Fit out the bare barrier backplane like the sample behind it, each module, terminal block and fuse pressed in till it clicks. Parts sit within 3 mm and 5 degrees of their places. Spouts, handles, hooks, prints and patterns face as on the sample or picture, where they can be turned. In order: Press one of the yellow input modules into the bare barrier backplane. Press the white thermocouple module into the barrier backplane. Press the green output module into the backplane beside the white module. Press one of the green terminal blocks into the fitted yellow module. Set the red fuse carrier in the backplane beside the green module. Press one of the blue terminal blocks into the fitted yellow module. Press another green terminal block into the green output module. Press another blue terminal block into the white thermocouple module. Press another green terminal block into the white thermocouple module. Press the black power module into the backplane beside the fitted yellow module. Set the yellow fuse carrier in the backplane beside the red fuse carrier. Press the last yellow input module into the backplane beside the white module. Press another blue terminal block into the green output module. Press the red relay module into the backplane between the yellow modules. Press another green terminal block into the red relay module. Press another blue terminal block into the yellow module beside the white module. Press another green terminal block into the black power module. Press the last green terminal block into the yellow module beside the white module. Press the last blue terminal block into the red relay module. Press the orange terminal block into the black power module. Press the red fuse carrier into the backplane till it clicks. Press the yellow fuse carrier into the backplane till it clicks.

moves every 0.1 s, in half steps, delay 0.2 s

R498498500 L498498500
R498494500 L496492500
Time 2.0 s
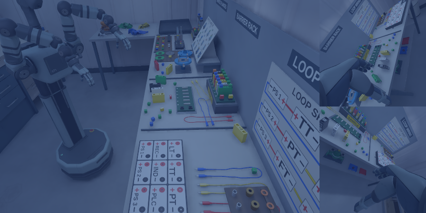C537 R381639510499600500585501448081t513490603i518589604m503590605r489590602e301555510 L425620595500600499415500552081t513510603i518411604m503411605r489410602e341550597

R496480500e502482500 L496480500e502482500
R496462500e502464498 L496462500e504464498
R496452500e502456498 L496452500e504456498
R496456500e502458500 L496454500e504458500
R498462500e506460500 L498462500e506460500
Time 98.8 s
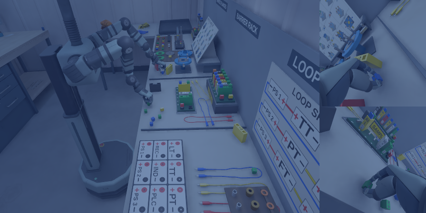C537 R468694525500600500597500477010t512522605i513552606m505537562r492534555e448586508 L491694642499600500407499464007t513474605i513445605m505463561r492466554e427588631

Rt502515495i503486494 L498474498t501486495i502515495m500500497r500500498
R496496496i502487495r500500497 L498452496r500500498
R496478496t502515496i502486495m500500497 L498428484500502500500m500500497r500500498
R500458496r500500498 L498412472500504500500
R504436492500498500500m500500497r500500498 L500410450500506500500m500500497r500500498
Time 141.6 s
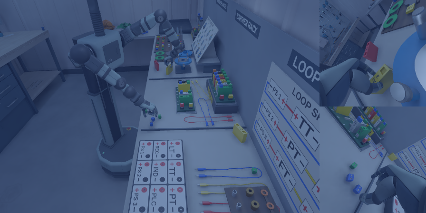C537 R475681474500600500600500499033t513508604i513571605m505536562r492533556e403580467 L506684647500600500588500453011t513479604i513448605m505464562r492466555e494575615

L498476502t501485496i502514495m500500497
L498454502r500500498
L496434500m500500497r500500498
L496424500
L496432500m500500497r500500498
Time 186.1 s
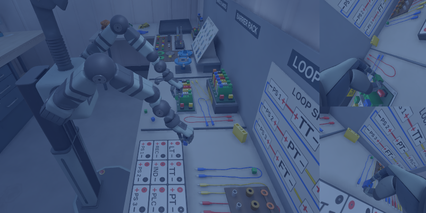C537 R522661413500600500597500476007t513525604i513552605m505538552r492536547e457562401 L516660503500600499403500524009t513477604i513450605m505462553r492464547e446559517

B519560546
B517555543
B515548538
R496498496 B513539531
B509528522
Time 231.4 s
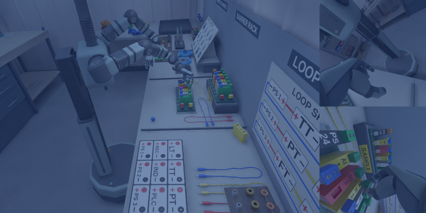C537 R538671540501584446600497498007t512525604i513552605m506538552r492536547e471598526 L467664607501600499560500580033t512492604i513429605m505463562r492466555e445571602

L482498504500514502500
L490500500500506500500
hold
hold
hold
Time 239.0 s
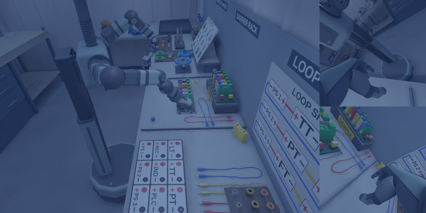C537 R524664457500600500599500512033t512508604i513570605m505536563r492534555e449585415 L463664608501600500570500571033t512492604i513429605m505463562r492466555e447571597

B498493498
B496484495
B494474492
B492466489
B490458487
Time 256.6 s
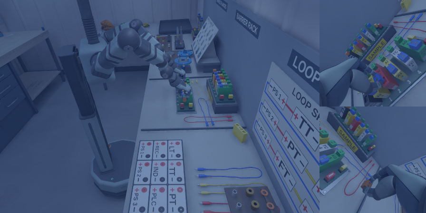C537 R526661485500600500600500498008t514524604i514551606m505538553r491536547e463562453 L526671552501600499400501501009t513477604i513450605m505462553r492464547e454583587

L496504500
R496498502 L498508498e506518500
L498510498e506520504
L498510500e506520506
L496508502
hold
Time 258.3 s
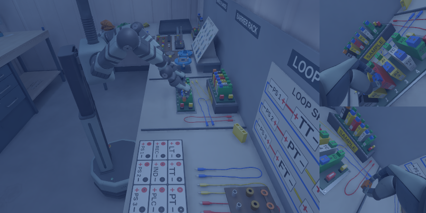C537 R525660485500600500600500498008t514524604i514551606m505538553r491536547e463563453 L525675551501600498400501500007t512475603i513450605m505462553r492464547e456588588

L492522502
R502500502 L494512502502500502500
L496504502
L498498502500500500500
L498498502
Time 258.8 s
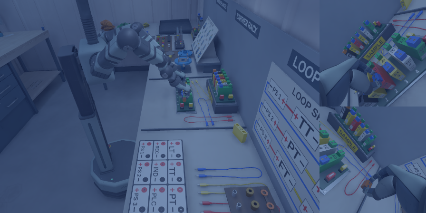C537 R526661485500600500600500498008t514524604i514551606m505538553r491536547e463563454 L526675551501600498400501499007t512475603i513450605m505462553r492464547e456587588

hold
hold
hold
R498500522 L498500502t502481494i503519492
R496500540 L498502502t501500500i500501500
R496500532 Lt500501500i499500500
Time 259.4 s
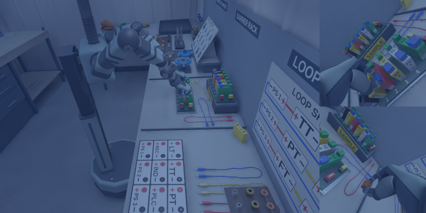C537 R526660486500600500600500498008t514524604i514551606m505538553r491536547e464562455 L526675551501600498400501499007t512476604i514450605m505462553r492464547e456587588

Li496499500
R498498500 Lt498500499i499499499
L496498498i499499499
L496480502t500503500i499495500
L494462510t501507500i499490500m500501504r500501504
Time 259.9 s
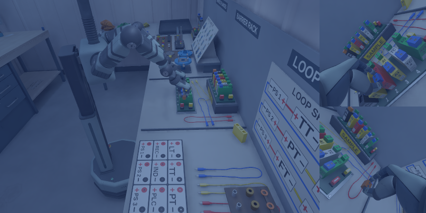C537 R526661491500600500600500498008t514524604i514551606m505538553r491536547e465562458 L526675551501600498400501499011t512479604i514448605m505462553r492464547e456587588

L484460530500498500500t501509501i499487500m500502506r500501505
R496498508 L472466552500494500500t501510501i500488500m500501507r500500506
R496498540t503514496 L460474576500492500500t501508500i500491500m500500505r500501505
R496500576 L452482594500492500500t500505500m500500504r500501504
R496500598 L450490604500492500500m500500502e472474582
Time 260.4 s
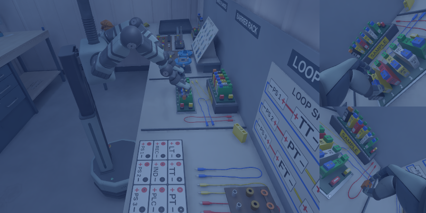C537 R525661492500600500600500498008t514524604i514551606m505538553r491536547e466561461 L522667559501600498400501497027t512488604i513433605m505464559r492465552e452577597

R496500604 L448494606500492500500e468480582
R496502602500500498500 L448496600502490502500e464482576
R494502600 L448494598502490502500
R494502598 L448496598502492500500
R496500602 L448496600500492500500m500500501
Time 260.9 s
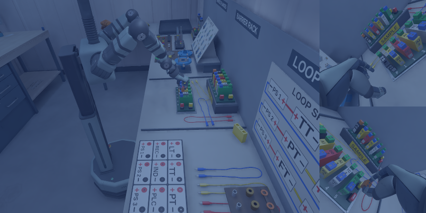C537 R525661518501600499600499498008t516524605i514551606m505538553r491536547e473561485 L509665586501600499401501489033t512492604i513430605m505464562r492466555e442571618

R496500604 L448496602500490502500
R496502602500500498500 L448498602502490502500
R496502598 L448498600502492500500
R496502598t500514496 L448496598500492500500e428510568
R496504596500498498500 L448494598502490500500e422514564
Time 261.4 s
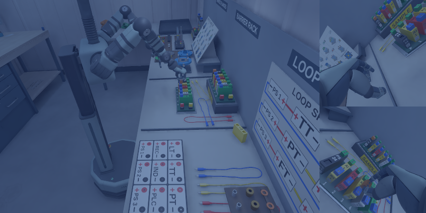C537 R525662545501600499600499498008t516524605i514551606m505538553r491536547e473565508 L495665613500600499402500481033t512492604i513430605m505464563r492466555e426569638

R494508588 L450494598502490500500
R496518568 L452496594502492502500
R498524546 L456496586502492502500
R500530518 L464496564502494500500
R500532502 L474496542500496500500
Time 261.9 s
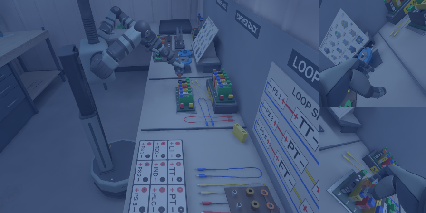C537 R524665568502600499600498499008t515524604i514551606m505538553r491536547e470574525 L482664639500600499404500473033t512492604i513430605m505464563r492466555e405572652

R500520496 L486496520
L496496506502498500500
hold
hold
hold
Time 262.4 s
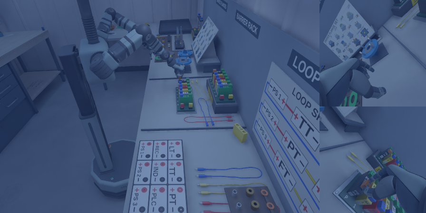C537 R525671570502600499600498499008t515524604i514551606m505538553r491536547e471577527 L477664647500600500405500470033t512492604i513430605m505464563r492466555e399574654

hold
R498498496 L498498494
R498500494
hold
L498498496
R498498496
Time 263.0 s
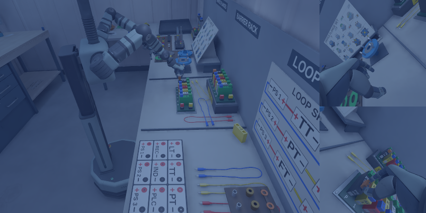C537 R524671570502600499600498499008t515524604i514551606m505538553r491536547e471577526 L477664647500600500405500470033t512492604i513430605m505464563r492466555e399574654

hold
R500500496498500500500
R502502496496496502500
R502504496496492502500t499514496i501485494
R502506496
R500508496
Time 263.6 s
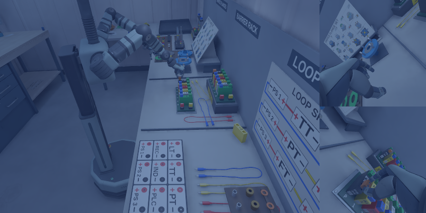C537 R525671569501600497600499502008t515524604i514551606m505538553r491536547e472578526 L477664647500600500405500470033t512492604i513430605m505464563r492466555e399574654

R498510496
R496510498
hold
hold
hold
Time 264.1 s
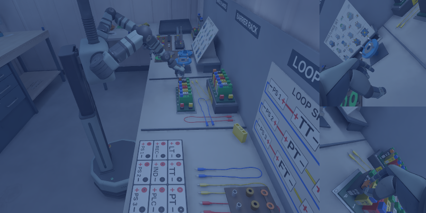C537 R525673569502600497600498502008t513524604i513551606m505538553r491536547e472579527 L477664647500600500405500470033t512492604i513430605m505464563r492466555e399574654

R498496496
R498490496
R498490496
hold
hold
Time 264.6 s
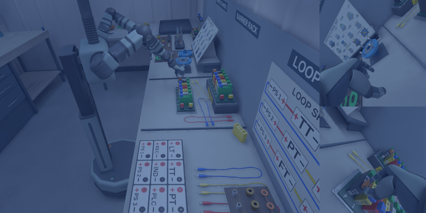C537 R525672569501600497600499502008t513524604i513551606m505538553r491536547e472578526 L477664647500600500405500470033t512492604i513430605m505464563r492466555e399574654

hold
R498500498502502502500
R498502498504502502500
R498506498
R498510498
R498508498
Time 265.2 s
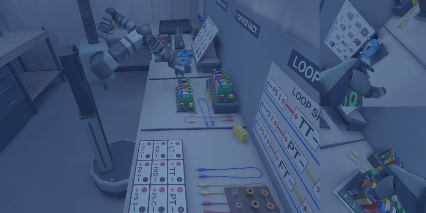C537 R525672569500600498600500501008t513524604i513551606m505538553r491536547e472578526 L477664647500600500405500470033t512492604i513430605m505464563r492466555e399574654

hold
hold
hold
R498506496t502523491i505477489m500500501
R498514496498500502500t504534483i507467480
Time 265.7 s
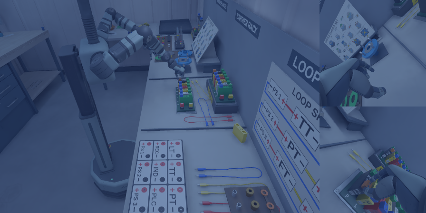C537 R525674569500600498600500501008t513524604i513551606m505538553r491536547e472579526 L477664647500600500405500470033t512492604i513430605m505464563r492466555e399574654

R496518496498500504500t504536481i508466478
R494522494t504537481i508465478
R492528492500500504500m500500499
R492532490
R492534490
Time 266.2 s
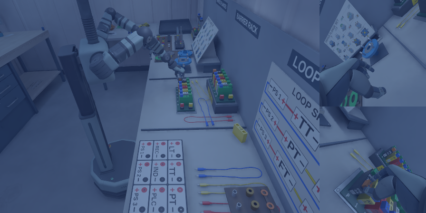C537 R525675569500600498600500501006t513525604i513551605m505538553r491536547e473581527 L477664647500600500405500470033t512492604i513430605m505464563r492466555e399574654

R492530492
R494522492
R496512494498500502500
R498504496
R498498496498500500500
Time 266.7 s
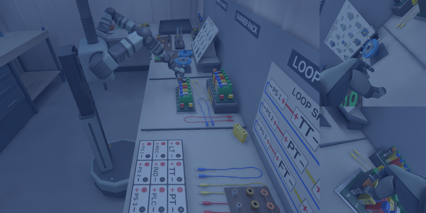C537 R525675569499600499600501501006t514525604i513551605m505538552r491536547e473581527 L477664647500600500405500470033t512492604i513430605m505464563r492466555e400574654

R498498496
R498498496
hold
hold
Rt502520493i504480492
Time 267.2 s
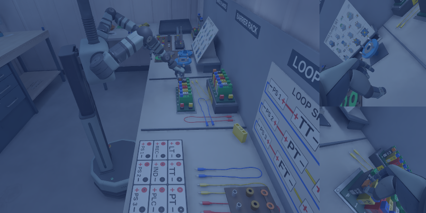C537 R525675569500600497600500501007t513525604i513551605m505538552r491536547e473580527 L477664647500600500405500470033t512492604i513430605m505464563r492466555e399574654

R500500496t499500500i500499500
Rt500499500i500501500
hold
Rt500500499i500501500
R498498496
R498482496t500496500i500505500
R498466490500498500500t500493500i500509499m500500502r500499504
R498460470502496500500t499491500i500511499m500499506e506470466
